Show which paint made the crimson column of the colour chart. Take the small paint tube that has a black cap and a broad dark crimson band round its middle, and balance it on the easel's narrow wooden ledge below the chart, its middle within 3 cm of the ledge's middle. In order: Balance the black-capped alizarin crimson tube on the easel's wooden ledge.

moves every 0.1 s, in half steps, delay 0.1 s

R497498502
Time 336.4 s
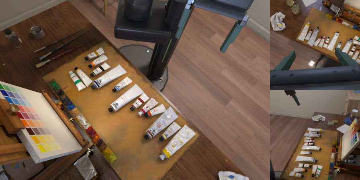C565 R551586325487592462405500531110e527516432

R494506502
R488520501504502502460
R477542499504506502460
R465564495503510501460
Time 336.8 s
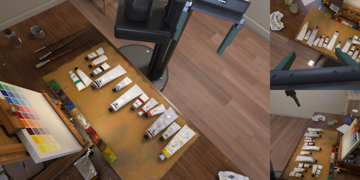C565 R550590325486592464405498533110e527516431

R456578496502510499500
R452584497498512497500
R450586498497514495460
R450586498498514494460
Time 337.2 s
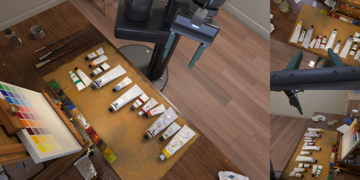C565 R541607324484592465409500541059e528517427

R450586498497514492478
R450586498497514492500
R450586498497514492500
R452588497497516492500
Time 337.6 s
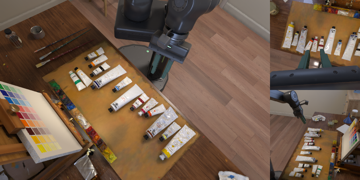C565 R530626323486593465414505550027e529519419

R454588497499516491500
R456588496499516491500
R458590492498516490500
R460590488496516488500
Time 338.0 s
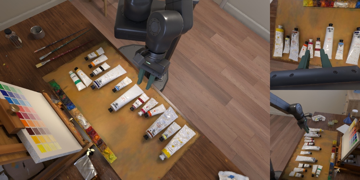C565 R521646321488593466421511560027e529523406

R465588488499514488500
R473584485500512490500
R483568485501508494500
R489546491
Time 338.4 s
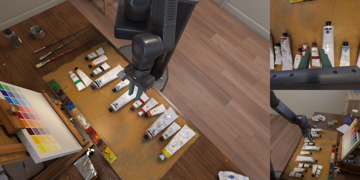C565 R514665318492594467429518568027e527531388

R495524496502502499500
R497508499
hold
hold
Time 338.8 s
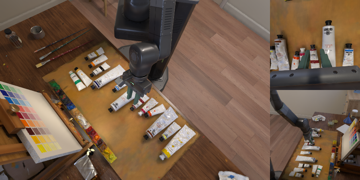C565 R513670317492594468430518569027e527536382

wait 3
R498496501
hold
hold
R498502501
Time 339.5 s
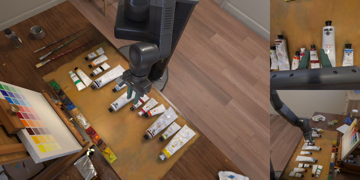C565 R513669317492594468430518569027e527535382

R500516493
R502530482
R500542476498498501500
R496546481
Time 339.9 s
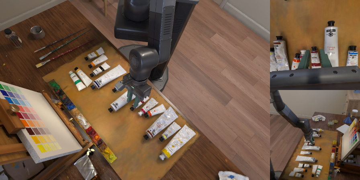C565 R513674314492594468429517569027e527538379

R496538488500500500500
R497524492500500500494
R498512497
R498506501
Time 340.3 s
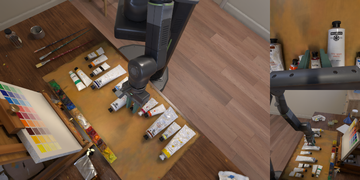C565 R513681311492594468429517568027e527544371

R498502501
R498500501500500500494
hold
R501498502500500500494
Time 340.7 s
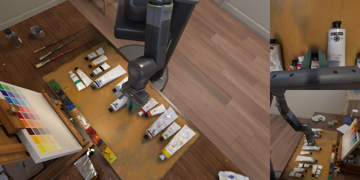C565 R513682310492594468429517568017e527545370

hold
hold
hold
R497484502497500499500
R496464501494500499500
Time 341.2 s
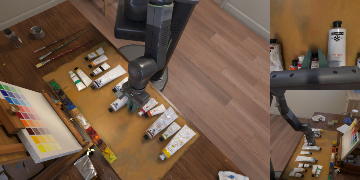C565 R513682310492594468429517568017e527545370

R492444498491494504500
R486434497490486510500
R483440497493478515500
R484454494495472518500
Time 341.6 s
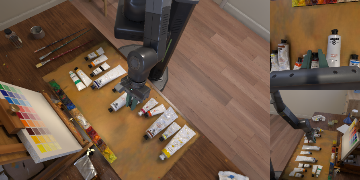C565 R511670310490592461423518562017e525539378

R484464494496470519500
R481464494496470522500
R480464492496472522500
R480466492496472522500
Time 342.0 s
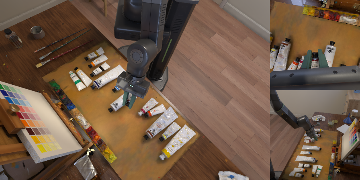C565 R507661308485589456410506543017e523534383

R477468492497472524500
R474468491497472524500
R472468488497472524500
R470468489497474524500
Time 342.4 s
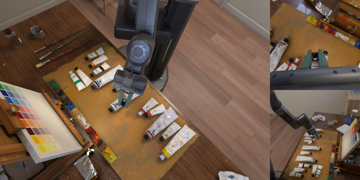C565 R502655306479584451403490523017e519532387

R469470487498474526500
R469472487498474526500
R468474486498474526500
R465474485498476526500
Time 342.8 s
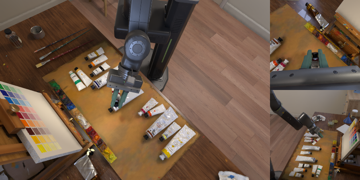C565 R496649303474579445404471504017e515530390

R465476485499476527500
R465478485501476526500
R464480483501476526500
R466482482501476529500
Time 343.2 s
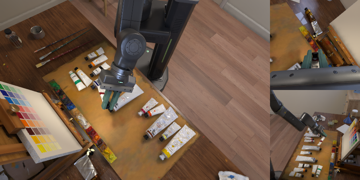C565 R488644299469574440413453487017e511530391

R464484483501476529500
R464484483502476528500
R463486482502478528500
R465488481502478528500
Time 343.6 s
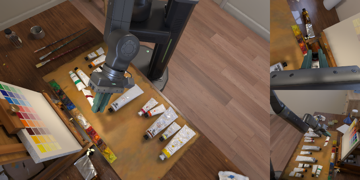C565 R481641295465567435429436472017e506531391

R465490481502478528500
R465492481503478529500
R462496477502478528500
R461496476503482525500
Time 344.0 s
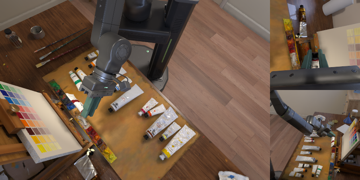C565 R473639290462561430450423460017e501532389

R465502478503488518500
R473504482500494510500
R485502489
hold
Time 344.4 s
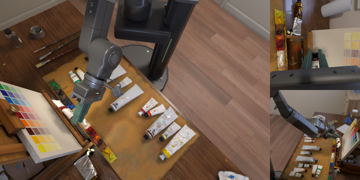C565 R466640285461557428462419456017e496535386

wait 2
R499498503
R498498501
R492504498501500502500
R484508494
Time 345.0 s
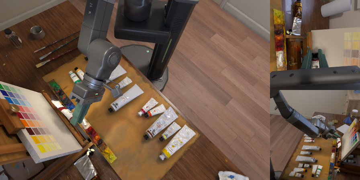C565 R466640285461557428462419456017e496536386

R480512492499498503500
R482512491
R485510493
R489508495
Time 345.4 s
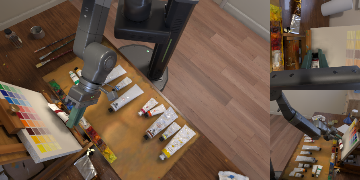C565 R462642283461557428464418455017e493538383

R493506497
R496504498500500500518
R497502499
R498502501
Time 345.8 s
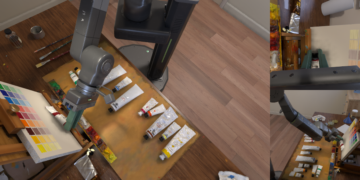C565 R461644281461557428464418455017e492540382

hold
hold
hold
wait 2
R505492511
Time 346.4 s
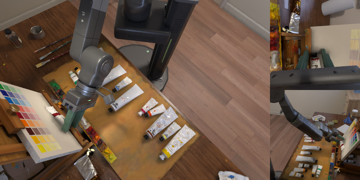C565 R460645281461557428464418455035e491540382

R509484520
R518472536
R525464546
R528458554
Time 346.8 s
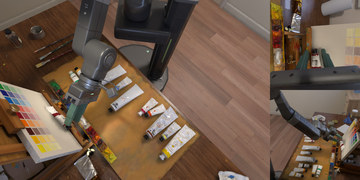C565 R463640287461557428464418455035e493537386

R526460552
R520470540
R513482525
R506492513
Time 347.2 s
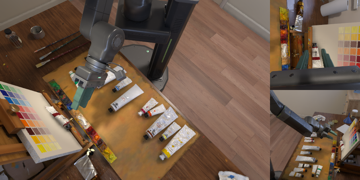C565 R468633296461557428464418455035e498529396

hold
hold
hold
hold
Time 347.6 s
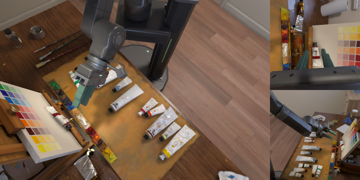C565 R469633297461557428464418455035e499528397

hold
hold
hold
hold
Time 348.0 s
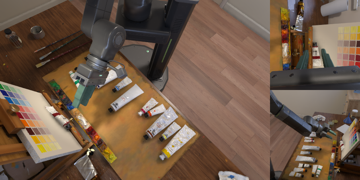C565 R469633297461557428464418455035e499528397

hold
hold
hold
hold
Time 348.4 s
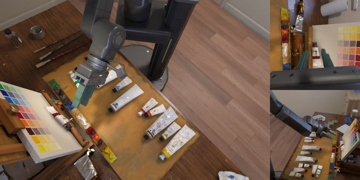C565 R469633297461557428464418455035e499528397

done
